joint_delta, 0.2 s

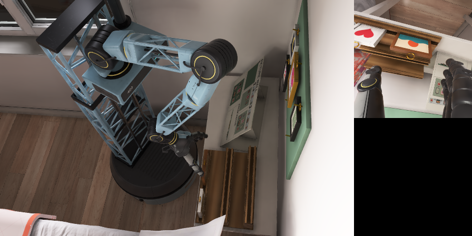R joints -7 69 -26 143 -38 -72 -95, 483 -53 188, 51 25 -82, -55 83 -9, 152, tips 0 -93 176, 30 91 178, 0 91 178, -30 91 178. Torso joints 724. Camera 927 -529 1674, -37 34 -86, 82 55 -14

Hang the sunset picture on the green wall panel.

R549558491500484415453500t500500500i500500500m500499500r500499500
